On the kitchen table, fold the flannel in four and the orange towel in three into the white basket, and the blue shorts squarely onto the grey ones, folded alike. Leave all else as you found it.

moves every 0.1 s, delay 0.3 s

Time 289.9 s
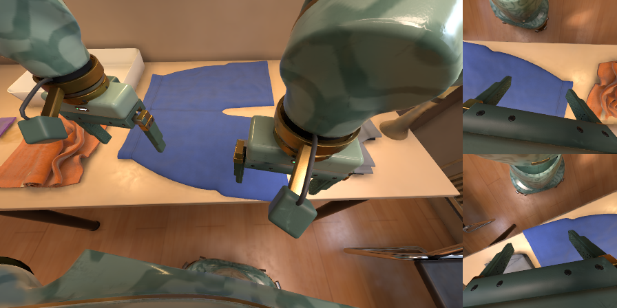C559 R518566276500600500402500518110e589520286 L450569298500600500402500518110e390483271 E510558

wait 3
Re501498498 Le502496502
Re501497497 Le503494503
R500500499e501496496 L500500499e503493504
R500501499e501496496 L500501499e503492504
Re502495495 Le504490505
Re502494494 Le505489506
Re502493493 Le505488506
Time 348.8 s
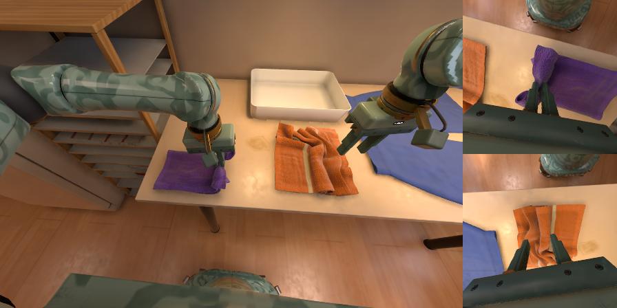C555 R573580308500600500400500491042e627527260 L491598310514599499401514508008e412539306 E505555

L484491501500500495500
L482492502500500494500
L481493502500500494500
L482496501499500495500
L482497502499500495500
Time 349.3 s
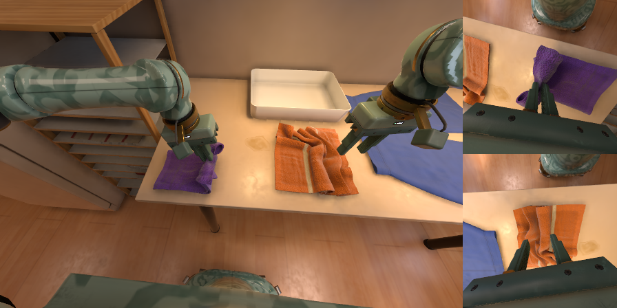C555 R573580308500600500400500491042e627527260 L483592311523597499403523508008e400539300 E505555

L482499502500500494500
L482502502500500493500
L482504502500500493500
L482506502500500493500
L482507502500499493500
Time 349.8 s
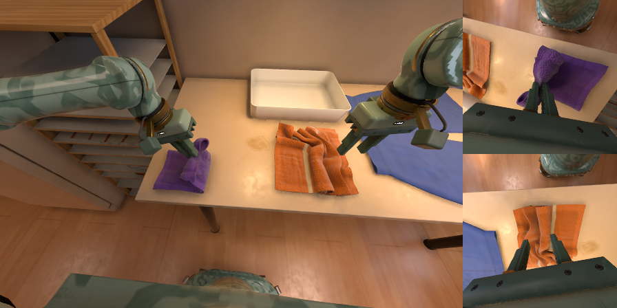C555 R573580308500600500400500491042e627527260 L474591312534594498406534508008e387541291 E505555

L482508502499499493500
L483509502499500492500
L484510502500500492500
L484510501500500492500
L485510501500500492500
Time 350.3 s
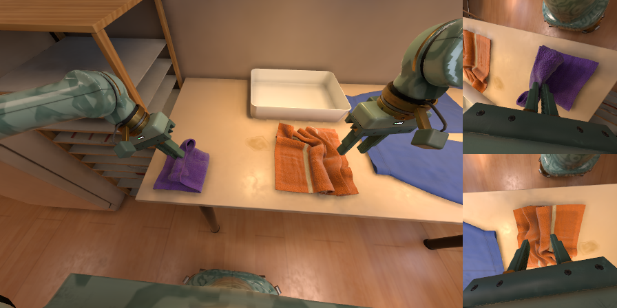C555 R573580308500600500400500491042e627527260 L464595313546588496412547507008e377545279 E505555

L486512502500500492500
L487513502500500492500
L488514501500500491500
L489514501500500491500
L490512500500499493500
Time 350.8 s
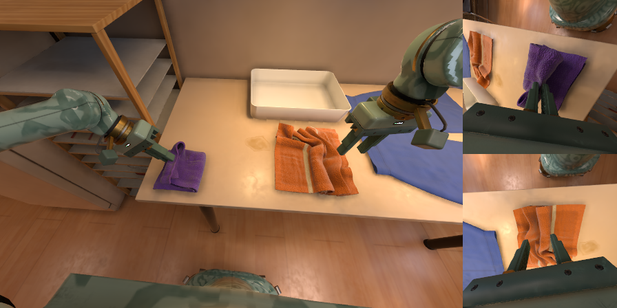C555 R573580308500600500400500491042e627527260 L457601314560580495420560507008e370547269 E505555

L493509500500500496500
L497504500500500498500
hold
hold
hold
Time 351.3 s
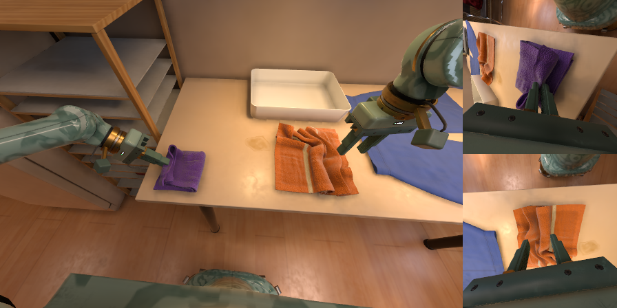C555 R573580308500600500400500491042e627527260 L452607315569572495428569506007e368549264 E505555

hold
hold
L501500499
hold
hold
hold
hold
L500499500
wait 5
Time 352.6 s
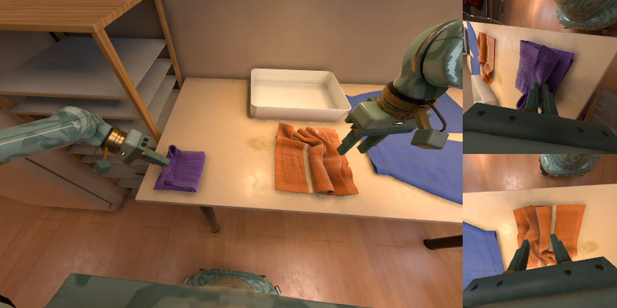C555 R573580308500600500400500491042e627527260 L452607315569572495428569506007e368549264 E505555

L499498499499500500513
L497496499499500500533
L496496500
L496496500501500500521
L496496500
L496496500
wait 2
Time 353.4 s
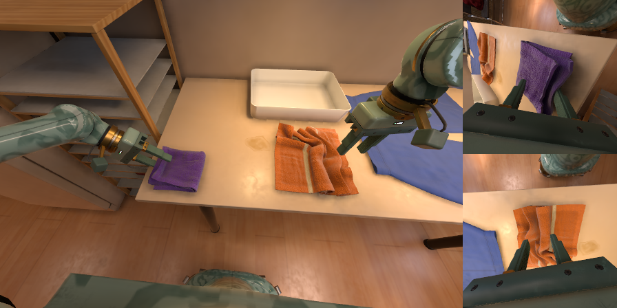C555 R573580308500600500400500491042e627527260 L451606315569572495428569506060e368548263 E505555

hold
R495499500 L496499499
R488499500500501500500 L492499500
R480499500500503501500 L487499500
R476500501500504501500 L485499501
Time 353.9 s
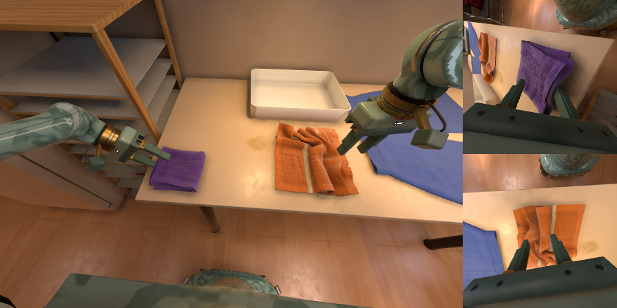C555 R573580308500600500400500491042e627527260 L450605315569572495428569506060e367547262 E505555

R474500501500503500500 L485498501
R473500501500503500500 L485497500500501502500
R473501501 L485494500500501504500
R474503501500503501500 L486491501500500505500
R474504501500503500500 L487489501500500505500
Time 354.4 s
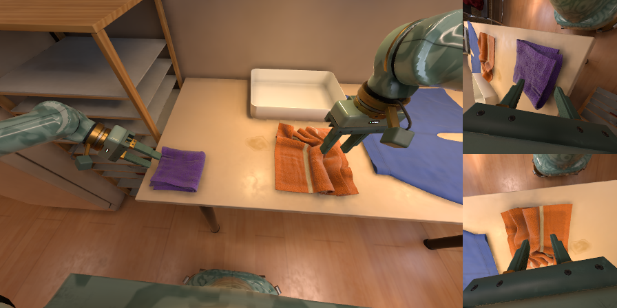C555 R562580308500600500400500496042e622525267 L443604315569572495428569506060e366546260 E505555

R473505500500503500500 L488487500500500505500
R473504500 L488487499500500507500
R474504500500502501500 L489487499500500508497
R474504500 L489487499500500509500
R473504501500502500500 L489487498500501510497
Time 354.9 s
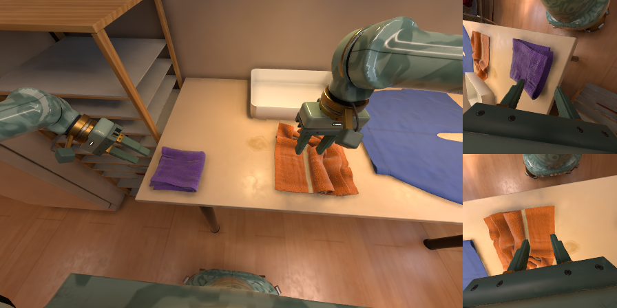C555 R547582309500600500400500501042e613524277 L435599316562578495422562506060e365543257 E505555

R473504501500502500500 L490486497501501510500
R474504500 L490486496501500510500
R474504500500502501500 L491485495500500510500
R474504500 L491485494500500510496
R474504501501502500500 L491485494500500510500
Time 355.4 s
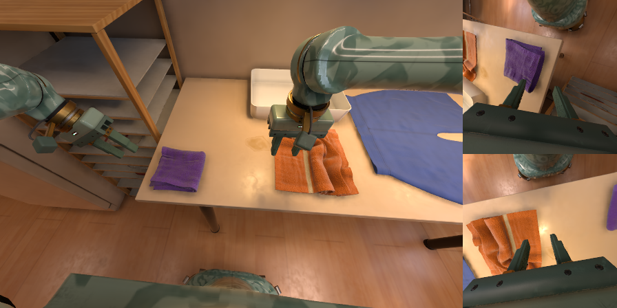C555 R533585310500600500400500504042e602523286 L429592315547588496412547507055e364540256 E505555

R475503501 L491485494501500510500
R479502500500501501500e482504508 L494487495500500508500
R485502500500501501500e487506506 L496490495500500506500
R492501500
hold
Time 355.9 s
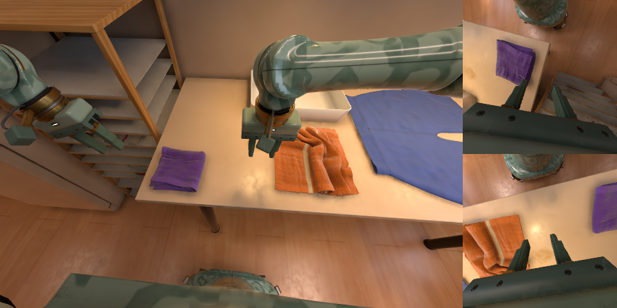C555 R519587311500600500400500507042e589523292 L424584313530595498405530508051e364538256 E505555

hold
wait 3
R501499500
hold
hold
hold
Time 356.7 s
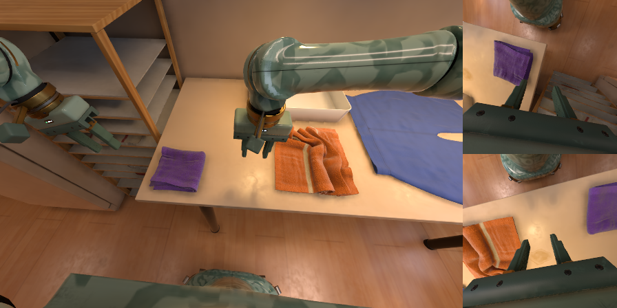C555 R516588311500600500400500508042e586524294 L423583312526596498404526508051e364537256 E505555

R493501500
R485502500
R475504501
R469506501
R467508501500500500500
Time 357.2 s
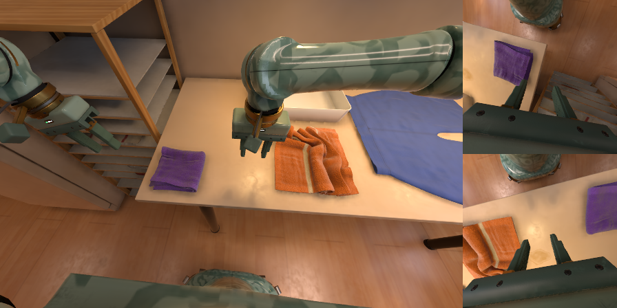C555 R514588311500600500400500508042e585524294 L423583312526596498404526508051e364537256 E505555

R467509501
R468509501500500500500
R468510501
R469511501
R470512501
